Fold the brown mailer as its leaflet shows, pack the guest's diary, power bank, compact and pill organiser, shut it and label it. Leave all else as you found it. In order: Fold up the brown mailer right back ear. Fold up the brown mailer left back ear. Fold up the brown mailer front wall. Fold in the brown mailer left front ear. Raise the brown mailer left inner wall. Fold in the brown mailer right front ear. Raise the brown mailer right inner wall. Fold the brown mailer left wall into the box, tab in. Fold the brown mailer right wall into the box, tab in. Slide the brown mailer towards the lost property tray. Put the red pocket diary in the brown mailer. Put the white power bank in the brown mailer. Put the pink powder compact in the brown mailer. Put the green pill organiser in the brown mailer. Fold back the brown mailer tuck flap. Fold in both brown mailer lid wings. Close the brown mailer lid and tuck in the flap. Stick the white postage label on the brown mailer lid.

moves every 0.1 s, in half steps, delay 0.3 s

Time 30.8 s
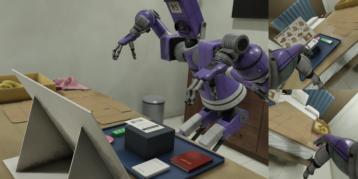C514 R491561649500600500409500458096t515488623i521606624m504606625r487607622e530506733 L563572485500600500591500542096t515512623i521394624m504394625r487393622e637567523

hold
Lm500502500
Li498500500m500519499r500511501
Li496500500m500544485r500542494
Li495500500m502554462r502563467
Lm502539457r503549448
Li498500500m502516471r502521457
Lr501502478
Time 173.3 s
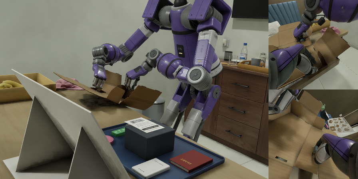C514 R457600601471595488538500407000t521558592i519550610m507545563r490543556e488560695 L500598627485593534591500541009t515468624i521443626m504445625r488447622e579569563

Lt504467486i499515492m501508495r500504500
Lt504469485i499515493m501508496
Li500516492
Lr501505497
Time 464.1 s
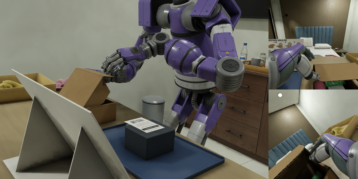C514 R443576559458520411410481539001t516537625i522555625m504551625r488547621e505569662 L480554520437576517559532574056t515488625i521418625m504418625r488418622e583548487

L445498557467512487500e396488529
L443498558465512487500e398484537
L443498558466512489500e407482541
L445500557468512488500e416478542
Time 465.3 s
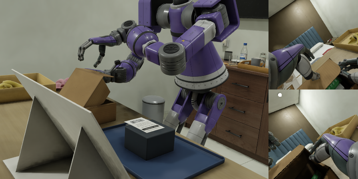C514 R443576559458520411410481539001t516537625i522555625m504551625r488547621e505569662 L455551544460590482582544536056t515488625i521418625m504418625r488418622e537540501

hold
L503514501502488499500
L504528500502478499500
L503532501500482500500
Rt499505498i499496499m500499500 L499524498
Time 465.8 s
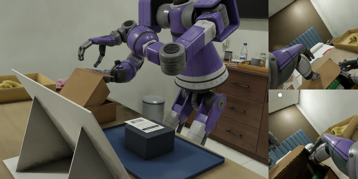C514 R443576559458520411410481539001t516537625i522555625m504551625r488547621e505569662 L455551544460590482582544536056t515488625i521418625m504418625r488418622e537540501

Rt500502500i500499500m500499500 L498516496
Rt500499500i500501500m500501500r500501500 L499506498
Rt500499500i500501500m500502500r500502500
Rt500498500i500502500m500503500r500503500
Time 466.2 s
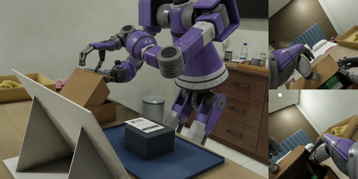C514 R443576559458520411410481539002t516536625i521555625m504551626r488547621e505569662 L456557544462590479578544545056t515488625i521418625m504418625r488418622e537543505

Rt500498500i500503500m500503500r500503500 Lt500501500
Rt500495500i500506500m500507500r500507500
Rt499497500m500508500r500509500
Rt499499499i500503500r500510501
hold
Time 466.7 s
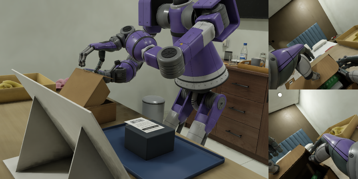C514 R443576559458520411410481539007t516534625i522557626m504554625r488550621e505569662 L456557544462590479578544545055t515488625i521418625m504418625r488418622e537543505

hold
hold
R504500503
R519502522
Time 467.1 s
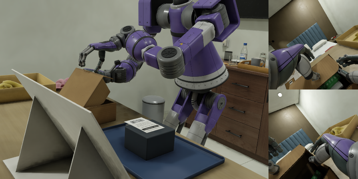C514 R443576559458520411410481539015t515532624i521562625m504562625r488561622e505569662 L456557544462590479578544545056t515489624i521418625m504418625r488418622e537543505

R533502542502500499500t500497500i500503500m500503500r500503500
R524494551511496495500t500491500i500508500m500509500r500509500
R499484545521490488500t500487500i499513500m500513500r500511500
R479478534527486483500t500484500i499516500m500516500r500512500e431426556
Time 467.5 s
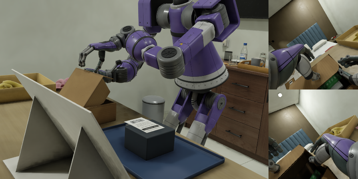C514 R445577562458520411410481538015t515532624i522562625m504562625r488562622e506568664 L456557544462590479578543545056t515489625i521418625m504418625r488418622e537543505

R471478527530484479500t500483500i500517500m500517500r500514500
R465476525530484479500t500482500i500517500m500517500r500516500 Lt500500499
R465476521531482481500t500482500i500517500m500517500r500519500 L499498498
R466482507529478486500t500484500i500513501m500515500r500519499 L499500498
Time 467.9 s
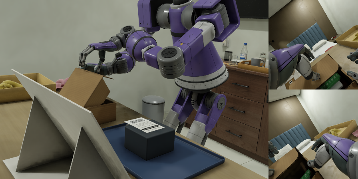C514 R445574570467536413406484529047t515516624i521578626m504579626r488576622e501558676 L456557544462590479578544545056t515489625i521418625m504418625r488418622e537544505

R465488496530474493500i500508500
R464494488529472495500i500504500 L500502500501500497500
R464496484525472497500 L500502500t499501501
R465496481526470499500i500501500
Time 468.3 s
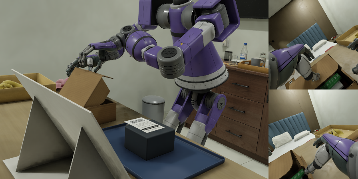C514 R438570573484557420401490513091t515493624i521599626m504600626r487600622e485540682 L456557544462590479578544545056t515488624i521418625m504418625r488418622e537543505

R465494481526470499500 L499504498
R464494479524470500500
R466496479524470500500 Lt500501500
R467496478526468499500 L500502500502500499500
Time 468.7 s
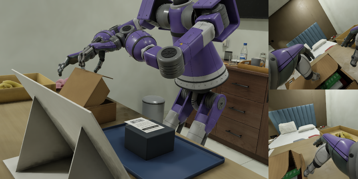C514 R432570570501572431401491490095t515492624i521602626m504602626r488603621e476531679 L456557544463591479579543545056t515489624i521418625m504418625r488418622e537543505

R467496478527468501500
R473500475522466505500 L498502501
R481506474517466508500 L498502501499500498500e496492497
R488512475512466512500 L500502500
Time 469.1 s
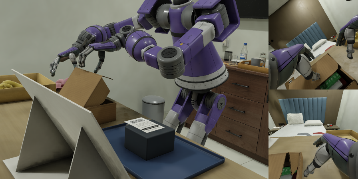C514 R425570566515583446406496467096t515492624i521602625m504602626r488603621e469527672 L456558543463591480579542545056t515489624i521418625m504418625r488418622e537544505

R494516474508466518500 L499502498
R501518473505468520500 L499504498502500499500
R504520471503466521500
R503520472501466522500
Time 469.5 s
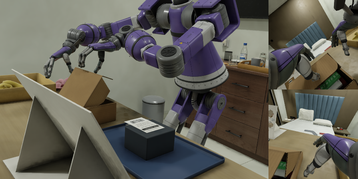C514 R421571562520590460417495445096t515492624i521602625m504602626r488603621e464527663 L456558543464591479579541545056t515489624i521418625m504418625r488418622e536543505

R503520472501466522500 L500502500
R504520471501466522500 L500502500499500498500
R504520471501466522500 Lt501500500
R503520472502466519500 L497502499502500499500
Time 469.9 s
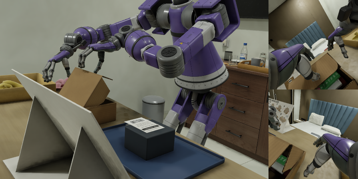C514 R422576556515593466434485427096t515492624i521602625m504602626r488603621e462529658 L456558543465591480579541546056t515489624i521418625m504418625r488418622e537543505

R503520474502466519500
R505520473503466521500
R503520474501468522500e495508469 L500502500t500499500
R503520472501466522500 L500504500499500498500
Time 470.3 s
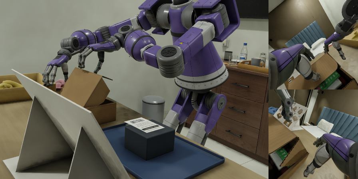C514 R422580550510595471456478413096t515492624i521602625m504602626r488603621e461532652 L455559543466592481580540546056t515489624i521418625m504418625r488418622e536543505

R503524474503468521500
R510542480502474514500
R517560485501482511500
R522556496
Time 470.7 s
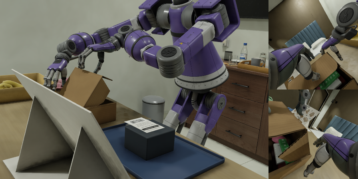C514 R423584545502596473482474405096t515492624i521602625m504602626r488603621e460534645 L455559543466592480580539546056t515488624i521418625m504418625r488418622e536543505

R521536508
R516516510
hold
hold
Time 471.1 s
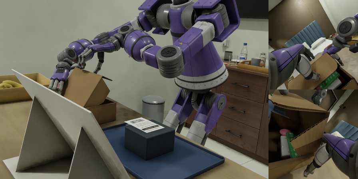C514 R426594543499597474494474404096t515492624i521602625m504602626r488603621e462540641 L455559543467592480580539546056t515488624i521418625m504418625r488418622e536543505

Ri501498501
hold
R503504501501498502500i501497501
Ri501496501
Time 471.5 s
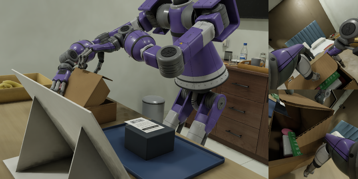C514 R427595544499596474494474404096t515492624i520604625m504602626r488603621e463540642 L455559543466592480580539546056t515489624i521418625m504418625r488418622e536543505

hold
Ri502497501
R502506504
hold
L497506499503500496500
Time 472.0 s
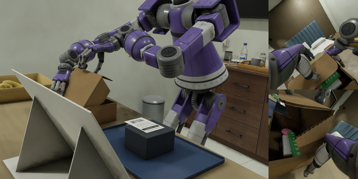C514 R428595543498596473494473404095t515492624i520602625m504602626r488603621e463540642 L456559543466592480580539546056t515489624i521418625m504418625r488418622e536543505

L495512498506500493500
L494518496506502493500
L493518494505502491500t501499500r500501500
L493518494508500485500t501495500i500503500m500501500
Ri501498500 L491518495512500479500t500499500i500501500
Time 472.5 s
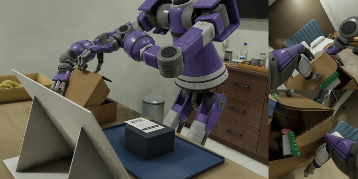C514 R427595543498596473494473404095t515492624i521602626m504602626r488603621e463540642 L455561543469594483581535547056t514488624i521418625m504418625r488418622e536543505

Ri501499500 L490520493515500475500
L491520495512500479500t500499500i500503500m500503500r500503500
Ri502499499 L497522499504502494500t500497500i500502500m500501500r500506500
Ri502500499 L506522504493504510500t500494500i500503500m500501500
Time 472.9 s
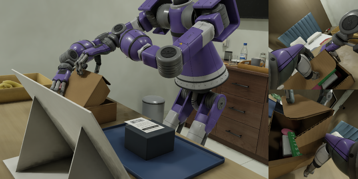C514 R427595543498596473494473404095t515492624i521602625m504602626r488603621e463540642 L454564542481598489585522548052t515486624i521419625m504419625r488419622e536543506

Ri502501499 L509522505489504518500e522516490
Ri502502499 L510522507489504523500e524516489
Ri502503498 L510524507489504523500i500503500
Ri502503498 L511526506489504523500
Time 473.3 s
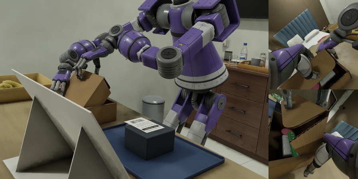C514 R427595543498596473494473404095t515492624i521602625m504602626r488603621e463540642 L454568542483598491586519547050t515485624i521420625m504420625r488424622e536544507

Ri501503498 L510526507489506523500
Ri501503498 L511530508487506524500
Ri501503498 L512534507487506524500
Ri502504498 L514542511487508524500
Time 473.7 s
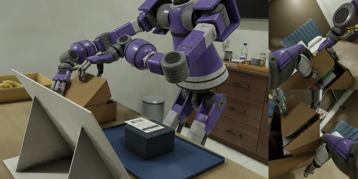C514 R427595544498596473494473404096t515492624i521604625m504602626r488603621e463540642 L456572544467593484583537542048t515483624i521421625m504420625r488424622e541548505

Ri502504498 L513538509
Ri502504498 L511532508500504504500e513508499
Ri502504498 L504518503e505500496
hold
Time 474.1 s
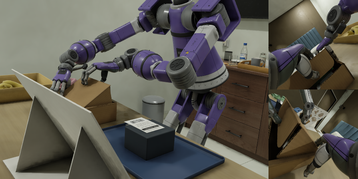C514 R427595544498596473494473404096t515492624i521605624m504602626r488603621e463540642 L458578545452585478578553535047t515483624i521421625m504420625r488424622e547553505

Ri502503498
Ri502503498
Ri502503498
Ri502503498
Ri502503498
Ri502504498
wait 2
Ri501503498 L497504504503490492500
Ri501503498 L497504508508480483500
Ri501503498 L499506507512482474500
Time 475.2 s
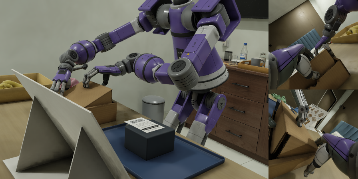C514 R427595544498596473494473404096t515492624i521606624m504602626r488603621e463540642 L459581546451585479577553534049t515485625i521420625m504420625r488424622e549554504

Ri502503498 L503506505516492468500t500497500i500501500
Ri502503498 L506508504519498465500t500501500
L507508506519500465500i500499500e482486504
Ri501503498 L507512506518500467500t500503500i500499500m500501500r500499500e482486504
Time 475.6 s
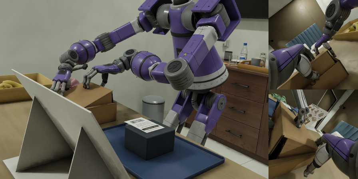C514 R428595544498596473494473404096t515492624i521606624m504602626r488603621e463540642 L459581547461590479578544544048t515483624i521421625m504420625r488424622e545555509

Ri501503498 L505514506517500470500
Ri500503498 L505520506515500471500t500502500i500499500m500501500r500499500
Ri500503498 L504516503513502476500t500505500i500496500m500498500r500496500
Ri500503498 L503512501509500487500t500505500m500496500r500495500
